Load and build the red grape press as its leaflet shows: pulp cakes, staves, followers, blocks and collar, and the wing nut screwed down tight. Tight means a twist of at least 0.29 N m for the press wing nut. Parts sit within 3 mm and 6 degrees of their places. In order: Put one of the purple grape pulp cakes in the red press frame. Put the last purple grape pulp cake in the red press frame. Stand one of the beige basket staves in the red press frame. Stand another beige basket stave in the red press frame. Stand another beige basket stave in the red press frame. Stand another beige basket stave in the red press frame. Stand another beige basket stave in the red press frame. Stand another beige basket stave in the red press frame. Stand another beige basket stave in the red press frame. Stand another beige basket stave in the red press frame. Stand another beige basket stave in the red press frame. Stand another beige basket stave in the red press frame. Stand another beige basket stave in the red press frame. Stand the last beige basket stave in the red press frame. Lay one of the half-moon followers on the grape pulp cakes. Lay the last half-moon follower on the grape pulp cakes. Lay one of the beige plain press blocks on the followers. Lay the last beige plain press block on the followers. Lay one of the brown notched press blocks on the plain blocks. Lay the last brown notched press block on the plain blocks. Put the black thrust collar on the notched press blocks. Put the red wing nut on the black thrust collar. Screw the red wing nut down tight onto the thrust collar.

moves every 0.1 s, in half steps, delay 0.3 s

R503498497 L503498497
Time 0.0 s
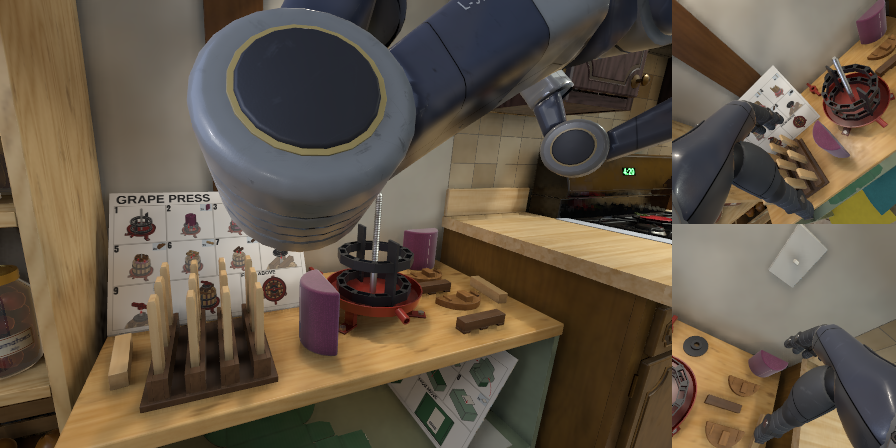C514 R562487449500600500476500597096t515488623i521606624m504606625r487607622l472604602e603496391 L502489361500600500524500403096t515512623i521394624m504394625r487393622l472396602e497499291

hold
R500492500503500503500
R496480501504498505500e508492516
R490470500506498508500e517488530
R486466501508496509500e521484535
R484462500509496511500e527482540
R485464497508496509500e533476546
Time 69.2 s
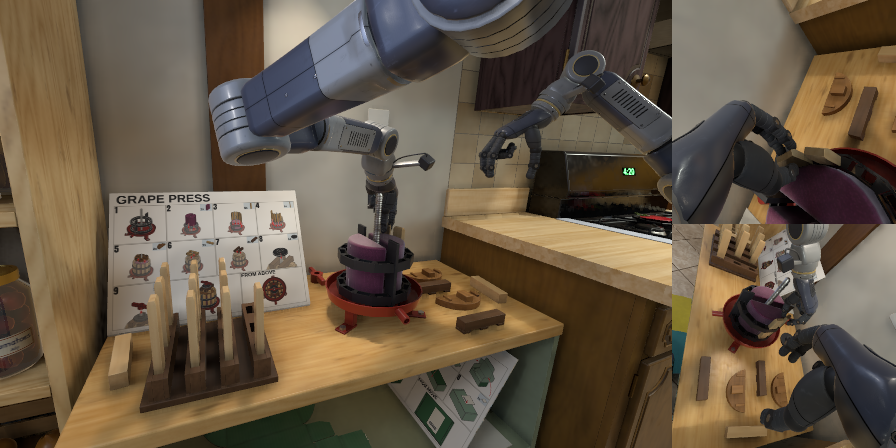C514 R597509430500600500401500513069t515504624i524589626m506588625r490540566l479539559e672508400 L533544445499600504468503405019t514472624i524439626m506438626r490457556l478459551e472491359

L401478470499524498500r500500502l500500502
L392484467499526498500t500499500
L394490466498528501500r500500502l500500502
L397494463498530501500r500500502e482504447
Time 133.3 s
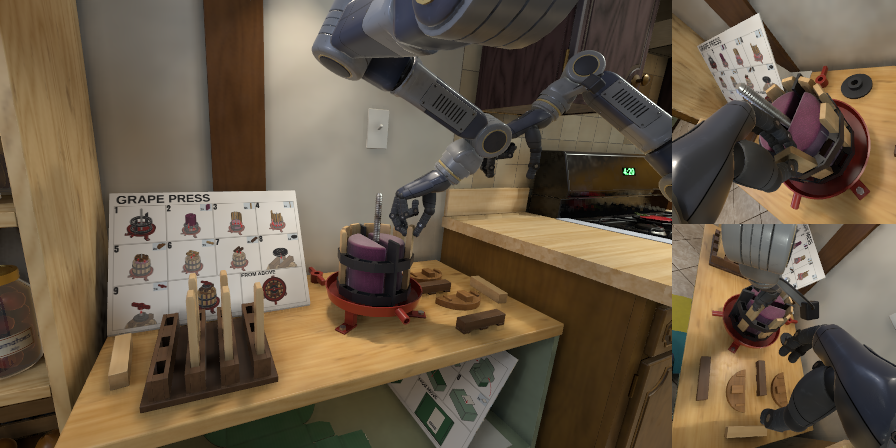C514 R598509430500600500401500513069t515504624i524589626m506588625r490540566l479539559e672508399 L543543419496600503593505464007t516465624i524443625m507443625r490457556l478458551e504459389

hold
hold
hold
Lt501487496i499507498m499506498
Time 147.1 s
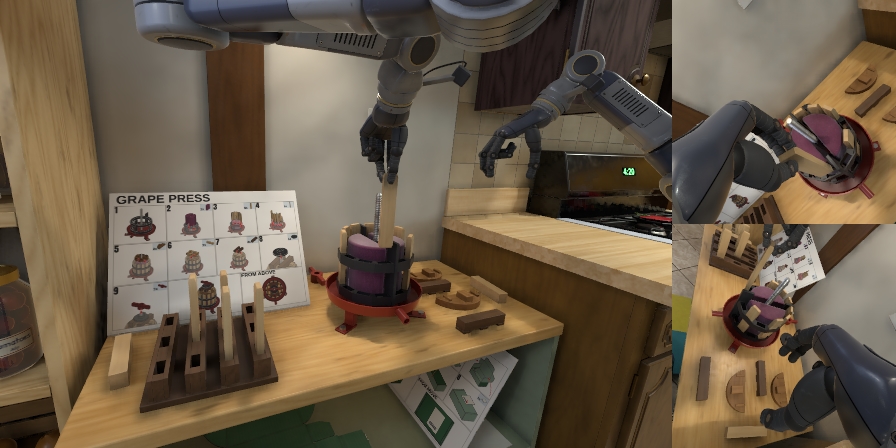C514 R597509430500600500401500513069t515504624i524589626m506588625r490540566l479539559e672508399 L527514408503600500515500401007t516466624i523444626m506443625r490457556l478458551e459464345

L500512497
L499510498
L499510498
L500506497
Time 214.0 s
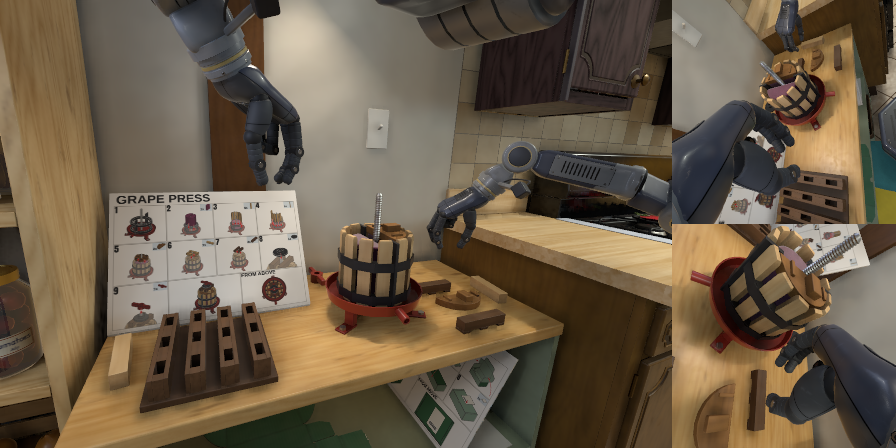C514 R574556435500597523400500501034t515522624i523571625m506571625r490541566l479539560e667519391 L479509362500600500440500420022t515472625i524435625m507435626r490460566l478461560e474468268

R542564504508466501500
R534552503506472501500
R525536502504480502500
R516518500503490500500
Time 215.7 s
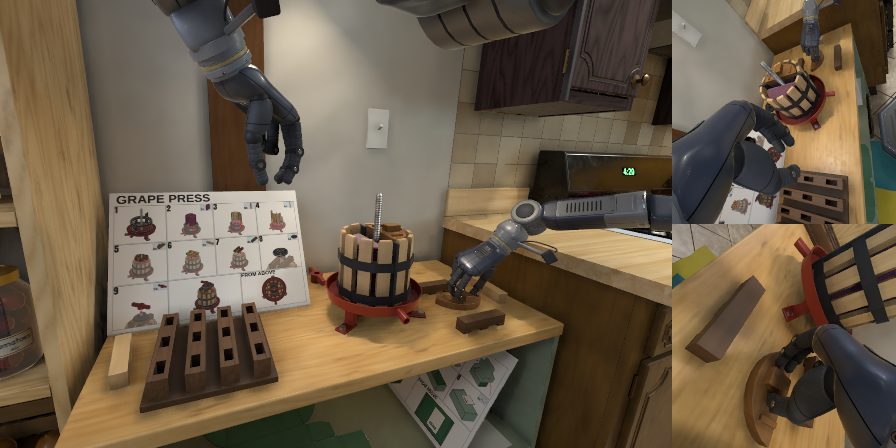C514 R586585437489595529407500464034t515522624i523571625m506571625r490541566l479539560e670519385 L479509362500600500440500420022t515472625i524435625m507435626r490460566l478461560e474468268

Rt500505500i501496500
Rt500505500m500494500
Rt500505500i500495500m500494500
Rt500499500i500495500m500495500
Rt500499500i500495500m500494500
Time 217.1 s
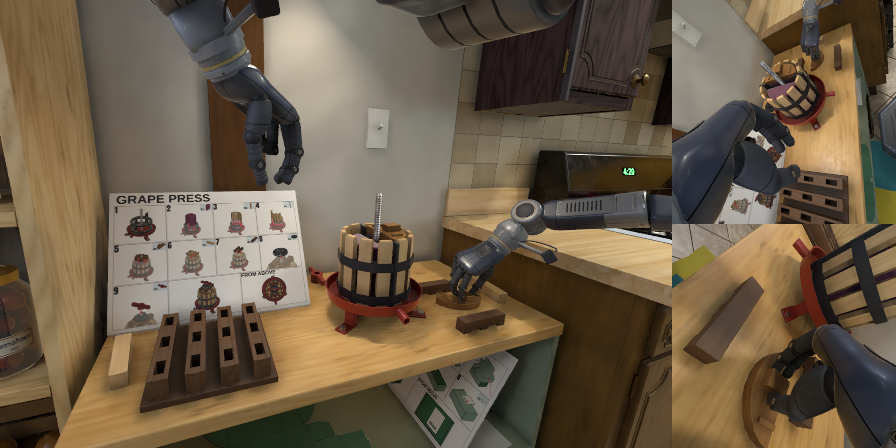C514 R585585437488595529407499465022t515524625i524561627m507563625r490541566l479539560e670519385 L479509362500600500440500420022t515472625i524435625m507435626r490460566l478461560e474468268

R504476499r500500497l501501497
R502448499t502520494i498488496r500500497l501501497
R500418500t502516496i498490497m500493497
R502398499t502518495m500492497r500500497l500500498
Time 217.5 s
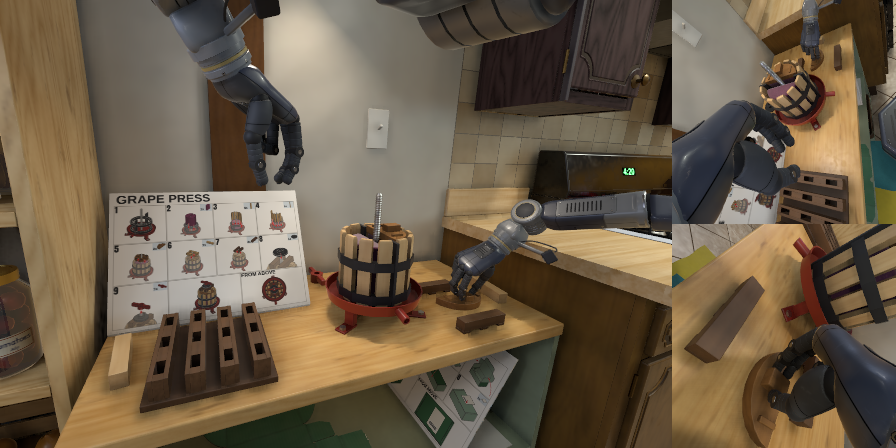C514 R586585437489595529407500464019t515528624i524561626m506561625r490541564l479539557e671519385 L479509362500600500440500420022t515472625i524435625m507435626r490460566l478461560e474468268

R502390499t502520494i498488496m500491496l500500498e524460527
R502390499t503523493i498487496m499490496r500500497l500500498e523458531
R502390499i497487495l500501498e518458532
R502390499t503524492r500501498e514458533
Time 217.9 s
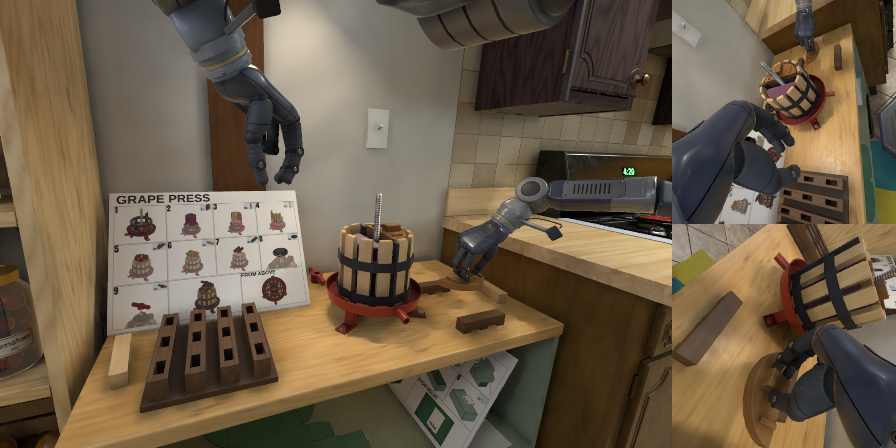C514 R586566437489595529407500464019t515527624i524561626m507562625r490541560l479540554e676512389 L480509362500600500440500420022t515472625i524435625m507435626r490460566l478461560e474468268

R502390499l500501499e511454535
R500390497e508452538
R499390498r499501499l500501499e505448540
R499390498e503446542
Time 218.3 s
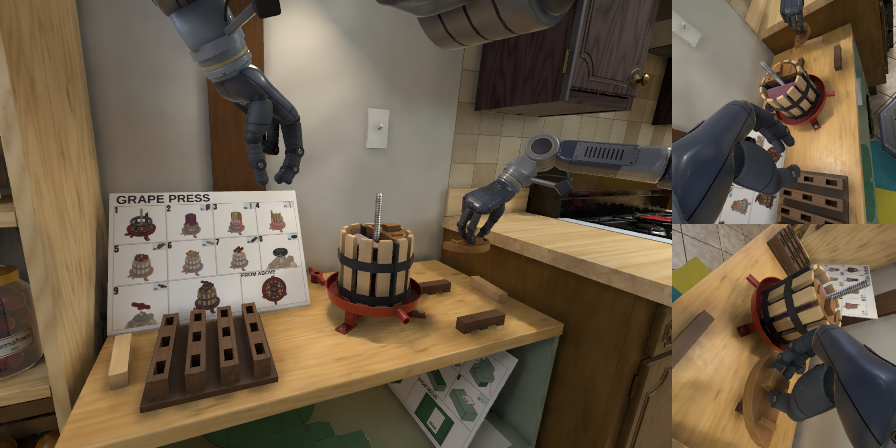C514 R586542437489595529407500464018t515527624i523561626m506561625r490541558l479541552e679503396 L480509362500600500440500420022t515472625i524435625m507435626r490460566l478461560e474468268

R489394496500506500500e496442545
R474402493500514500500r500501499e490440547
R454430488500526500500
R440462484500534500500
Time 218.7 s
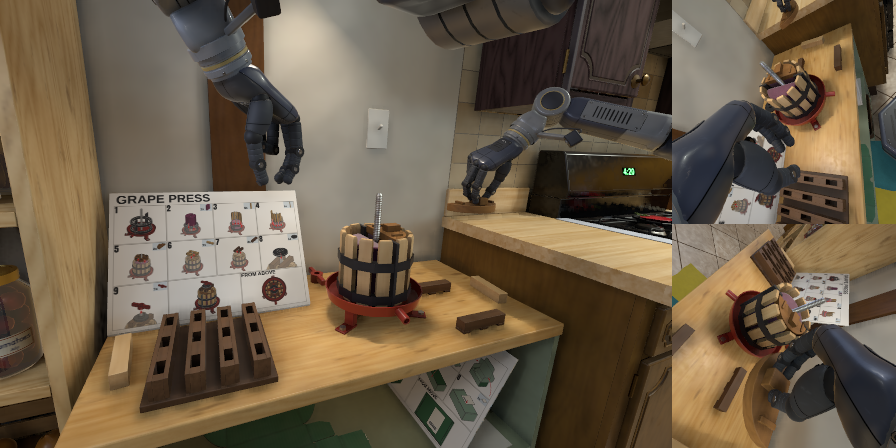C514 R586518437489595529406500465018t515528624i523561626m506561625r490542557l478542551e680491405 L480509362500600500440500420022t515472625i524435625m507435626r490460566l478461560e474468268

R434484482501538502500
R434496482501538502500
R434500482500538500500
R434500482498538501500e420464553
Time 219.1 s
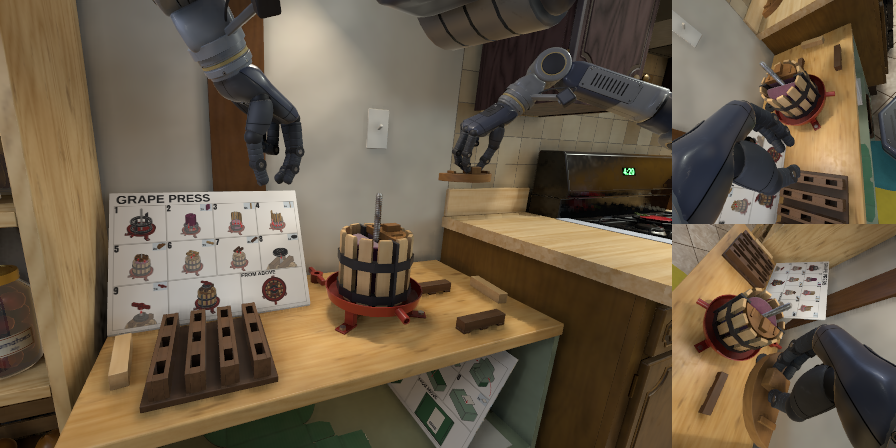C514 R575505435496595531401501485018t515528624i523561626m506561625r490543556l478542551e673480416 L480509362500600500440500420022t515472625i524435625m507435626r490460566l478461560e474468268

R434498482500538503500e413466548
R434498482501538502500e402468544
R434498482501538502500t502523492
R434498482501538502500
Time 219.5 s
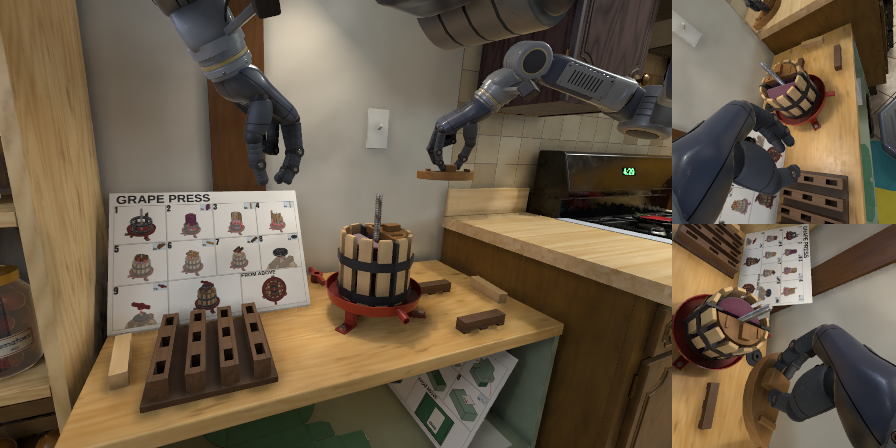C514 R560506431505595530401501513018t515528624i523561626m506561625r490543556l478542551e656473427 L479509362500600500440500420022t515472625i524435625m507435626r490460566l478461560e474468268

R435498484500538500500
R435498484500538500500
R436498482500538500500
R436498482501538502500e389480488
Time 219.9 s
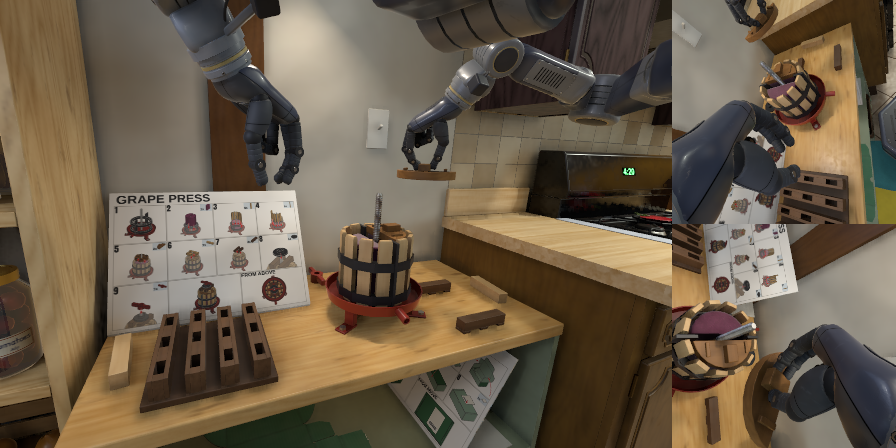C514 R546505428513595528409500541018t514528624i523561626m506561625r490543556l478542551e632468434 L479509362500600500440500420022t515472625i524435625m507435626r490460566l478461560e474468268

R435498484501538502500
R436498485500538500500
R438500484500538500500
R438500484501538502500
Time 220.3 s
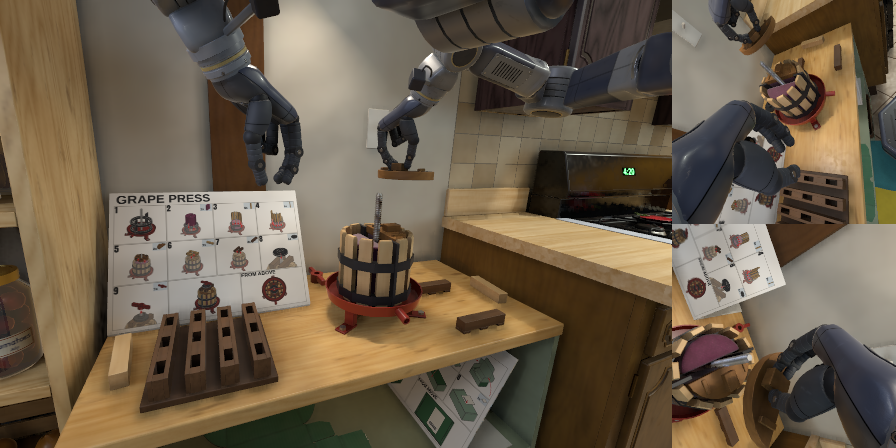C514 R531505425520595523424500565018t514528624i523561626m506561625r490543556l478542551e607465431 L479509362500600500440500420022t515472625i524435625m507435626r490460566l478461560e474468268

R436510485501536502500
R439526486500534500500e417504447
R457560489502526499500e440518456
R476588493501516502500
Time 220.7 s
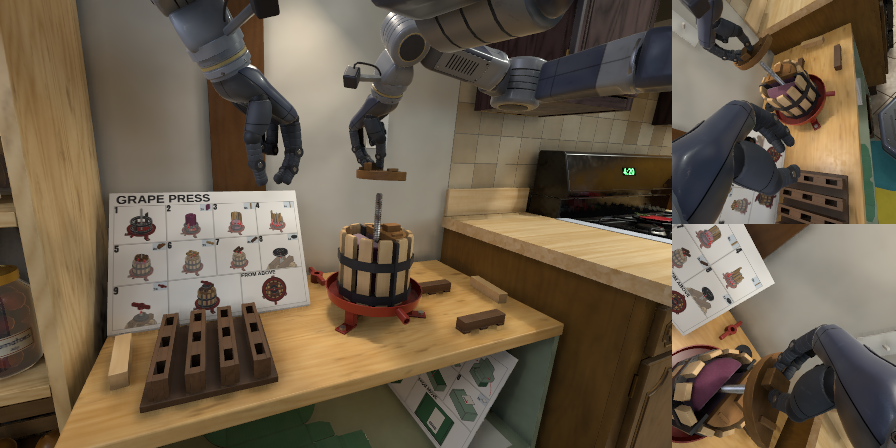C514 R516506421526595516446500584018t514528624i523561626m506561625r490543556l478542551e586465422 L479509362500600500440500420022t515472625i524435625m507435626r490460566l478461560e474468268

R504600502501508502500
R525592508t502523493m500489495
R537564514
R539536512e532518520
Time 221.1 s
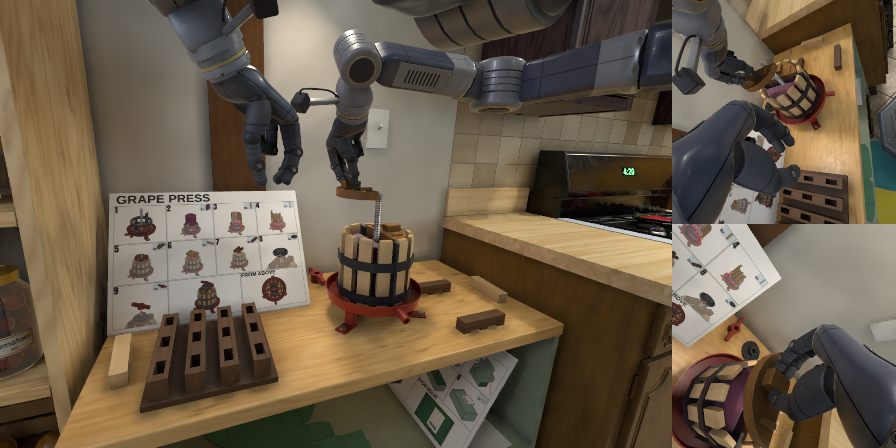C514 R508521419529595512462500592018t514528624i523561626m506561625r490543556l478542551e578472415 L479509362500600500440500420022t515472625i524435625m507435626r490460566l478461560e474468268

R525514508e519504513
hold
R503498497
hold
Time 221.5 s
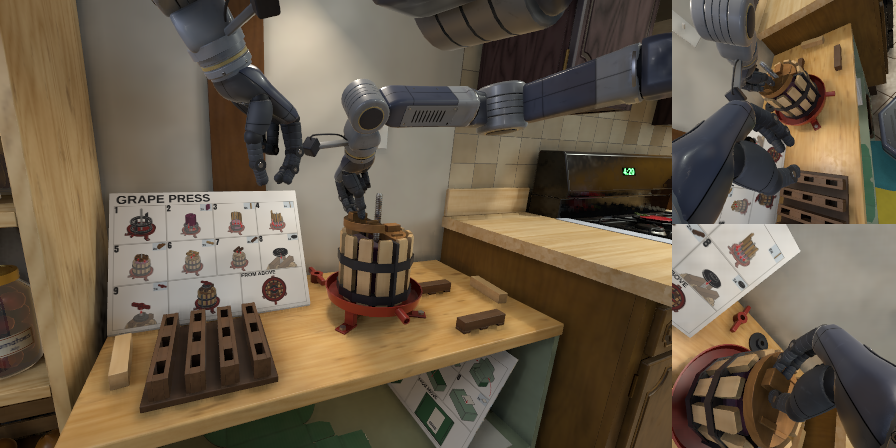C514 R515533422529595512462500592018t514527624i523560625m507561625r490543556l478542551e584478419 L480509362500600500440500420022t515472625i524435625m507435626r490460566l478461560e474468268

hold
R505500503504502499500
R505502506509504495500
R505504503507502496500
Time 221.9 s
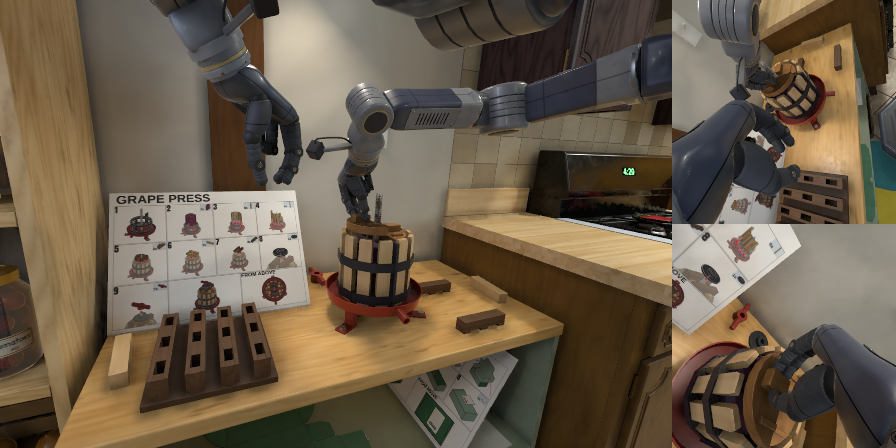C514 R515534422529595512462500592018t514527624i523560625m507561625r490543556l478542551e584478419 L479509362500600500440500420022t515472625i524435625m507435626r490460566l478461560e474468268

R503508500
R502512499
R502514499
R504516499
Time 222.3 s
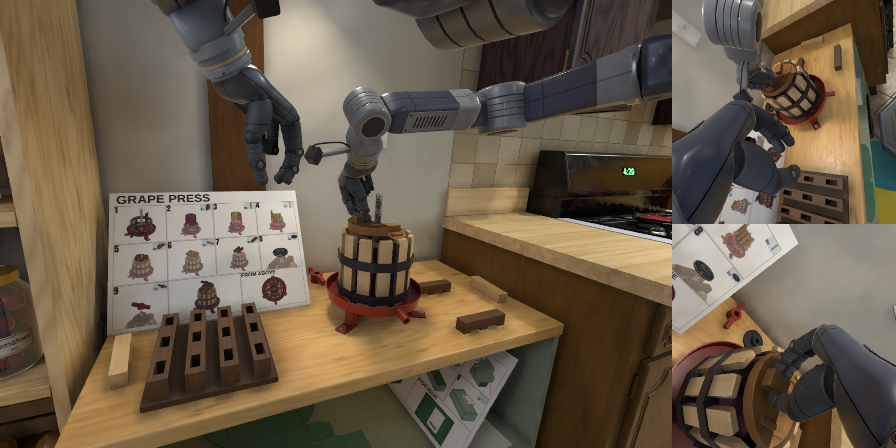C514 R515534423531594516463497593018t514527624i523560625m507561625r490543556l478542551e583478418 L479509362500600500440500420022t515472625i524435625m507435626r490460566l478461560e474468268

R504518499
R503516497
R502512499
R502506499
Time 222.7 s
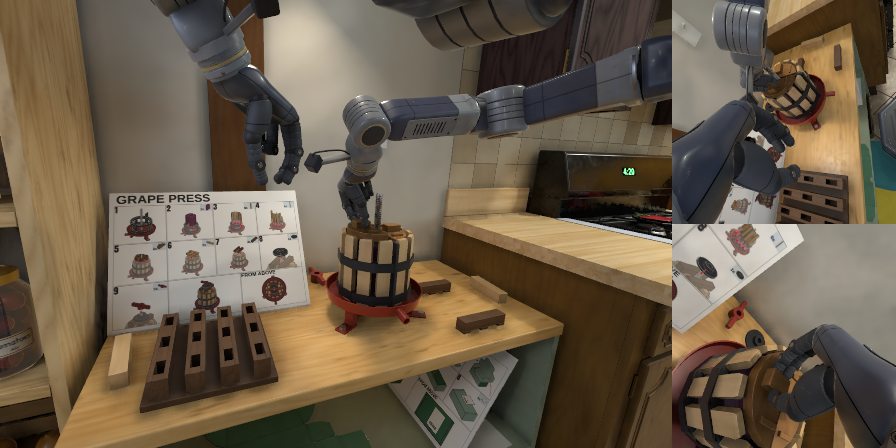C514 R515538423531594516463497593018t514527624i523560625m507561625r490543556l478542551e583480418 L479509362500600500440500420022t515472625i524435625m507435626r490460566l478461560e474468268

hold
hold
R503498500500502500500
R503496500
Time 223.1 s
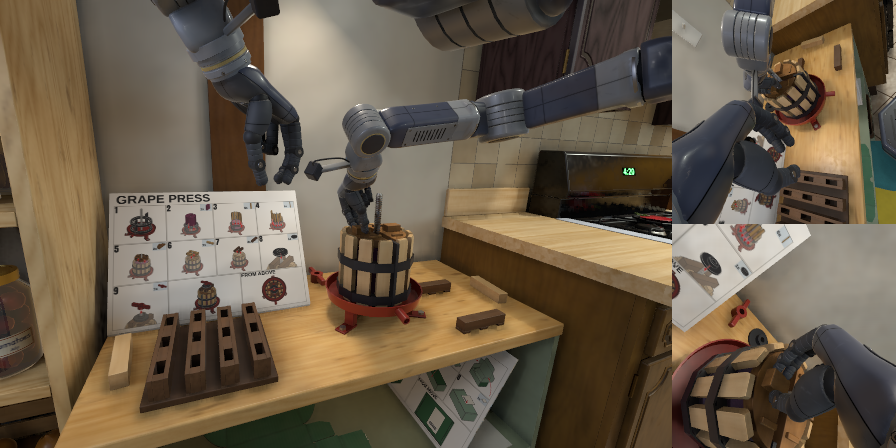C514 R515540423531594516463497593018t513527624i523560625m507561625r490543556l478542551e583481417 L479509362500600500440500420022t515472625i524435625m507435626r490460566l478461560e474468268

R504496502500504500500
Rt504523493i499488496
R506500501
R504502499
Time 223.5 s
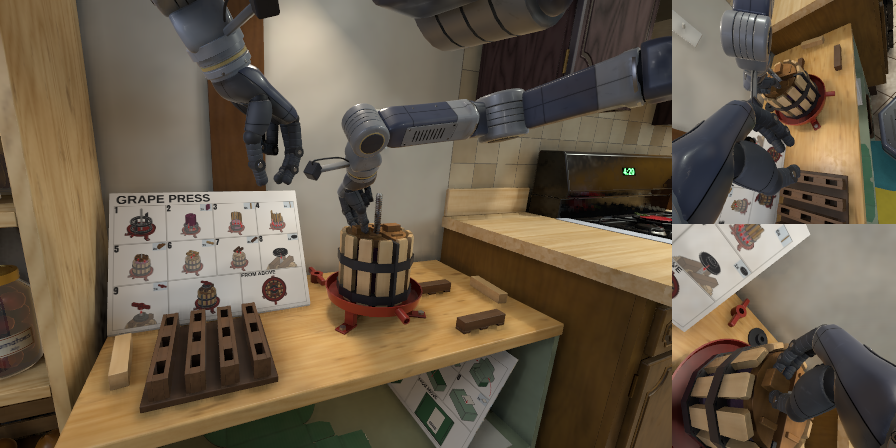C514 R515540423531594515465497594018t513527624i523560625m507561625r490543556l478542551e583481417 L479509362500600500440500420022t515472625i524435625m507435626r490460566l478461560e474468268

hold
hold
Rt502512497i499494498m499494497 L494508499500492500500t500507500i500493500m500493500
Rt500499500i500499500m500499500 L487516500502482499500t500508500i500492500m500492500e508558501
Rt500498500i500502500m500502500 L480522498503474500500e520630509
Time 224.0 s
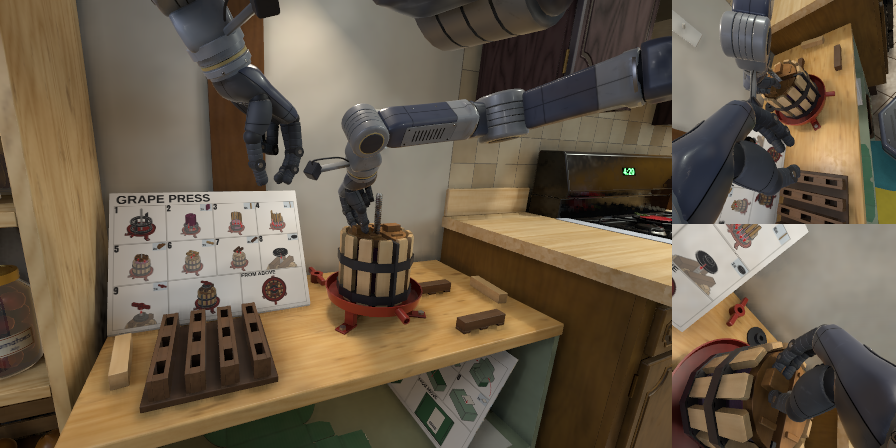C514 R516540424531594515465497594018t514527624i524560625m507561625r490543556l478542551e583481417 L479509362500600500440500420022t515472625i524435625m507435626r490460566l478461560e474468268

Rt500498500i500503500m500503500 L476528499503466500500e532656526
Rt500497500i500505500m500504500 L473530499502462499500e539642538
Ri500508500m500505500r500499502l500499501 L474530500500462500500e543620543
Rt501499500i500509500r500497503l501497503 L473532502501462502500e547602544
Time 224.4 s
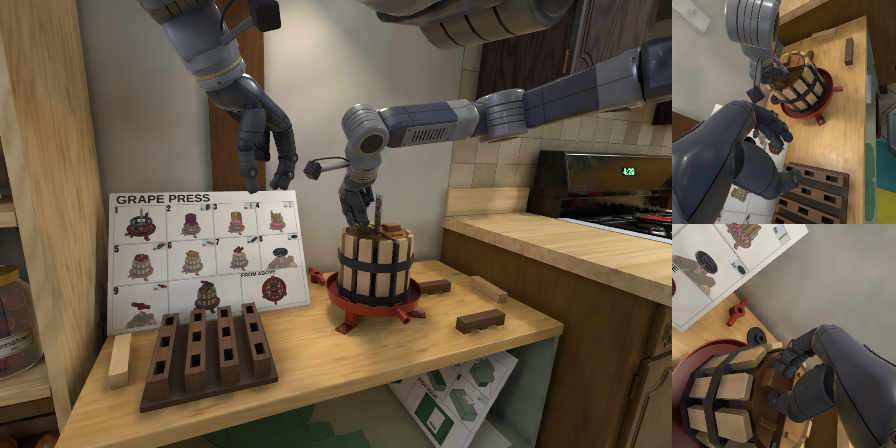C514 R516540424531594515465497594022t514525624i524561625m507563625r490543556l478542551e583481417 L476513362500600502452502412037t515479625i524427625m507427626r490460566l478461560e479490270

R503498500t501502500i500508500r500498506l500498505 L472532500501462502500e548586543
R503476500m500501500e497482503 L473530499501464502500e550574545
R502446499r500500503l500500502 L473530499501464502500e550564545
R503418497i500498500r500500502l500501503 L473532499503462500500e548556543
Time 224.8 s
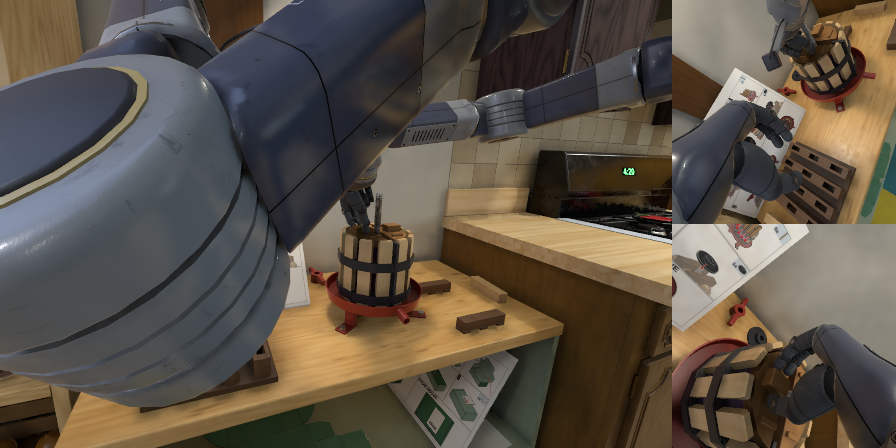C514 R516541423531594515465497594030t514523624i524568625m507568625r490541558l479540553e583482417 L469520362501600503480503402038t515480625i524427625m507427626r490460566l478461560e489514279

R503398497i500497500r500500502 L473532499503462500500e547548542
R504388499r500500502 L472530500501462502500e547542544
R504386499r500500502l501500501 L473530502503462503500e549540553
R516390500498498501500r500500502 L473530502503462503500e553538558
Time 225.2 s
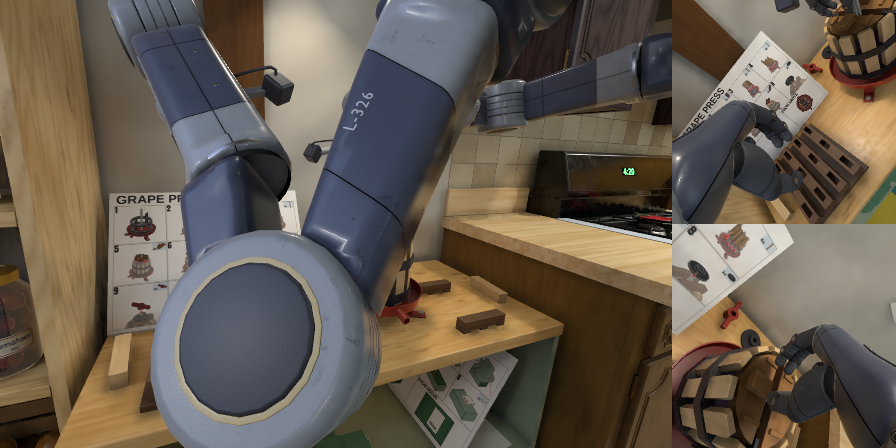C514 R516528423531594515465497594030t515525624i524571625m507568625r490540563l478540557e583473419 L462527362500600505508505400038t515480625i524427625m507427626r490460566l478461560e500527288

R530396501498492504500e531426519 L473530502501464502500e551532559
R562420503498482507500l500499501e575414537 L474530500501464502500e550526557
R593448506495474509500e616420547 L474530500501462504500e548522551
R613476508492470509500e645454547 L474530500501462504500e544516544
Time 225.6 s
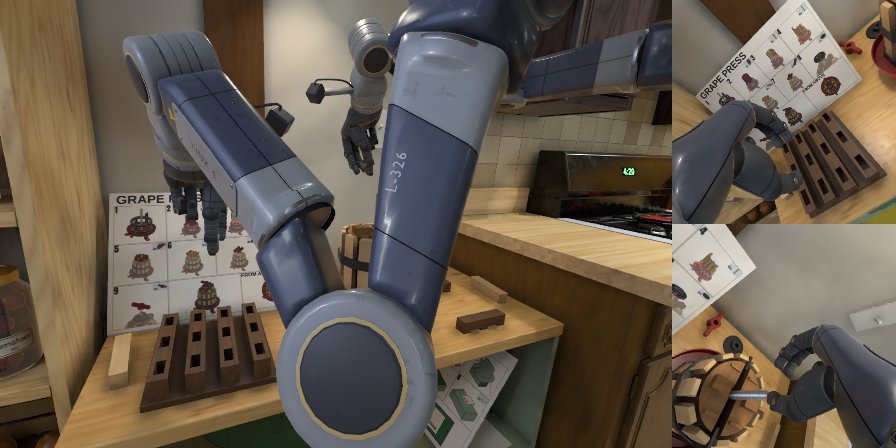C514 R517503424530594515464497593029t515525624i524569625m507568625r490540565l479540558e586459422 L455534363498600506536507407038t515480625i524427625m507427626r490460566l478461560e512535301

R619492506490468510500e657494539 L474530500503462503500e540510539
R618500504488468510500e665520527 L473532499501462502500e535508530
R616500506489468509500e673536508 L472532500500462503500
R616500508489466509500 L470532501501462504500
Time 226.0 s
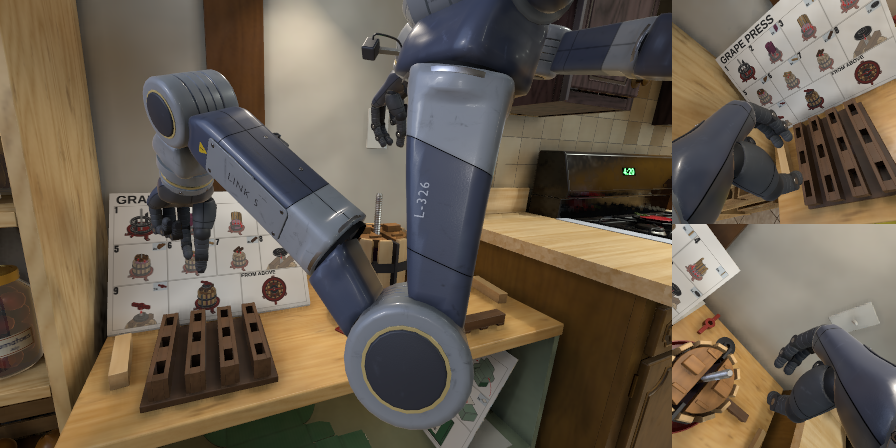C514 R537494425520596517446497584029t515525624i524569625m507568625r490540566l478539559e615448431 L449542363495600507561508421038t515480625i524427625m507427626r490460566l478461560e522538311

R617500507486466509500e674580463 L472530500501462504500
R617498507486468509500e664584438 L472530500503462503500
R614498507488468507500 L473530502503462503500
R610498508489468506500 L472532500501462504500
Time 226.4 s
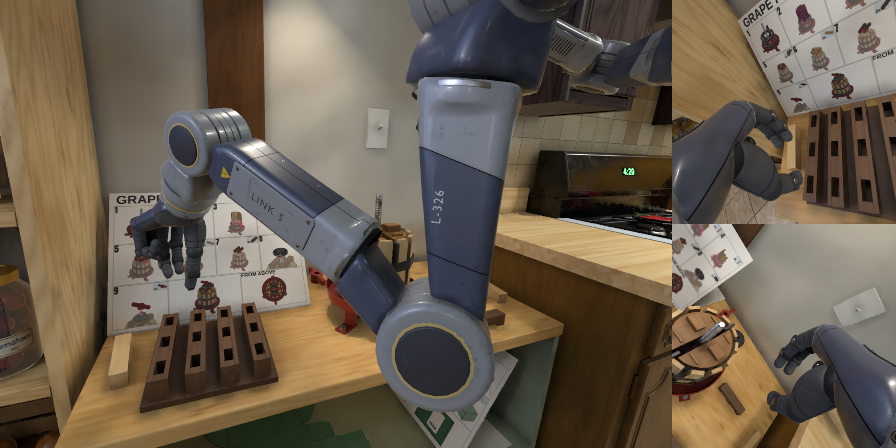C514 R562494427510599512427499568029t515525624i524569625m507568625r490540566l478539559e653460429 L442549363492600505581509442038t515480625i524427625m507427626r490460566l478461560e526539314

R606498509488468505500 L469532500501464504500
R589500507490474503500 L469532500500464503500
R563500505491482502500 L470532501500462503500
R534500503494490499500 L468532503501462504500
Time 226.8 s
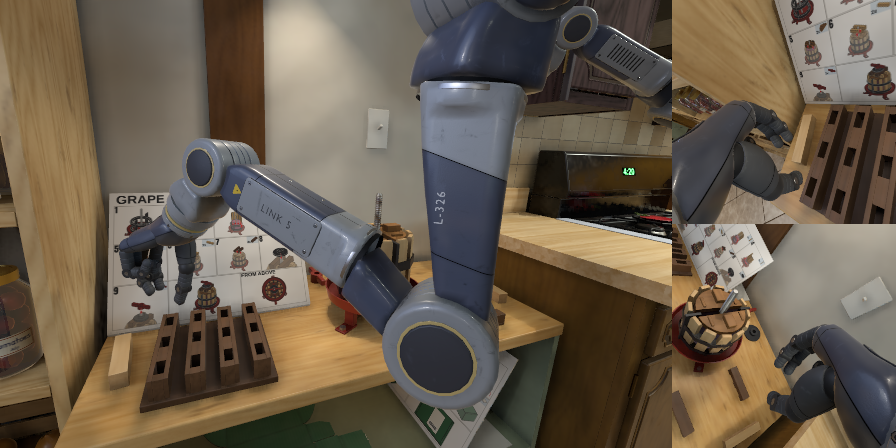C514 R586494428502600505413499549029t515525624i524569625m507568625r490540566l478539559e681478409 L436556363489599504594512467038t515480625i524427625m507427626r490460566l478461560e526539314

R511500501497496500500e508500491 L467532501501462504500
L469534500500462503500
L470532499501462502500
L472530500501462502500
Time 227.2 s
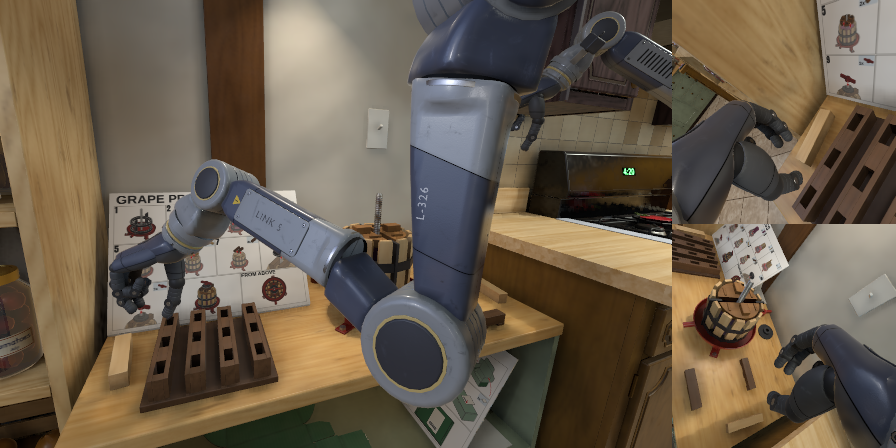C514 R598494429499600500408499538029t515525624i524569625m507568625r490540566l478539559e685483402 L429563364486599500599514494038t515480625i524427625m507427626r490460566l478461560e520539314

L472532500500462503500
L472532500500462503500
L472530500500464503500
L477524501500470503500
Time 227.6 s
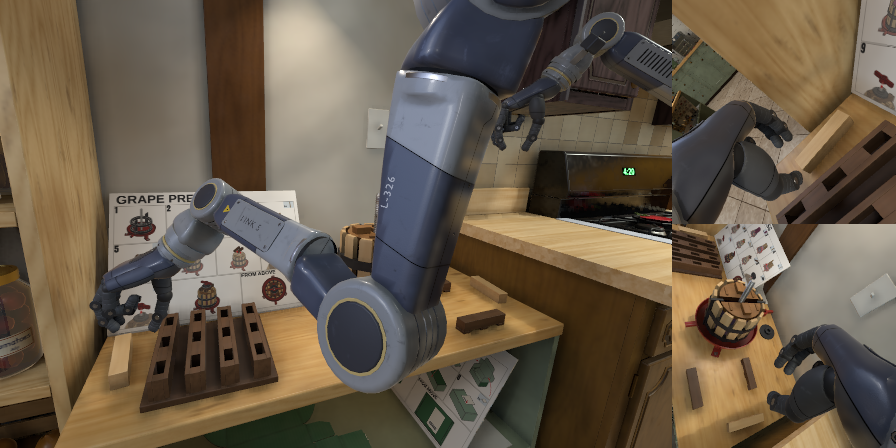C514 R597494429499600500407500538029t515525624i524569625m507568625r490540566l478539559e686483402 L422571364485599496596515522038t515480625i524427625m507427626r490460566l478461560e509537316

L484516500498478501500e463482518
L492508499500488500500
hold
hold
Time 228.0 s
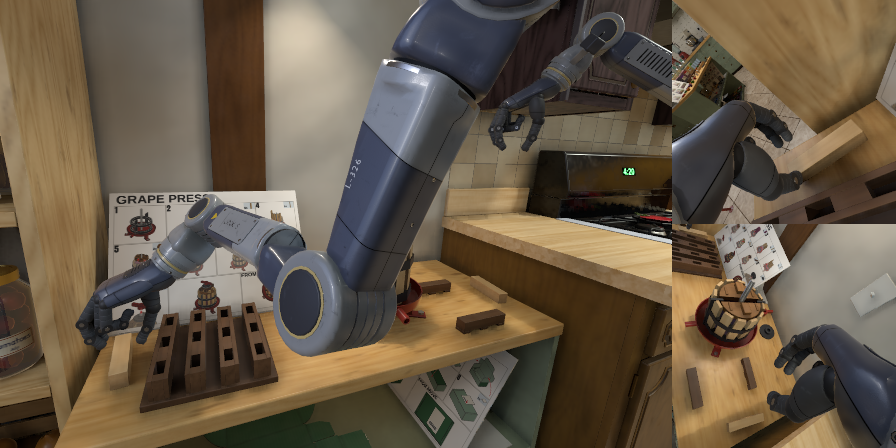C514 R597494430500600500408500538029t515525624i524569625m507568625r490540566l478539559e686483402 L417577364485598492588517545038t515480625i524427625m507427626r490460566l478461560e499533321

hold
L500520497
L500540497
L502544496
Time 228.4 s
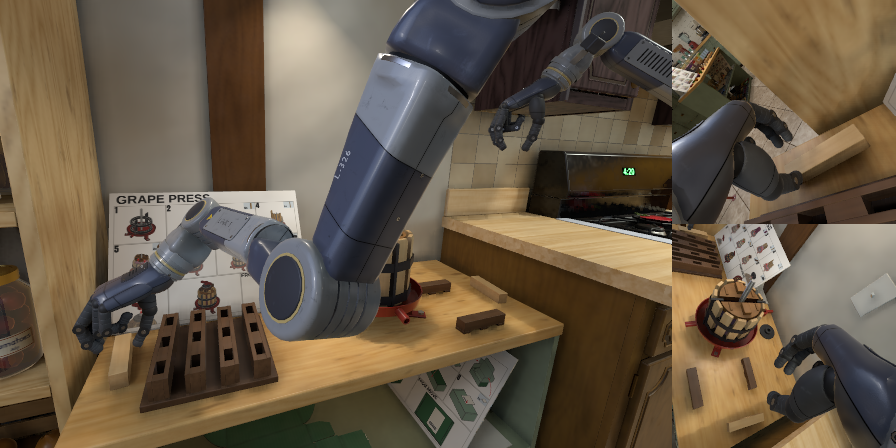C514 R597494429500600500408500538029t515525624i524569625m507568625r490540566l478539559e686483402 L416578364485598491586517548038t515480625i524427625m507427626r490460566l478461560e499532321

L500536497
L502522499
L502506499
hold
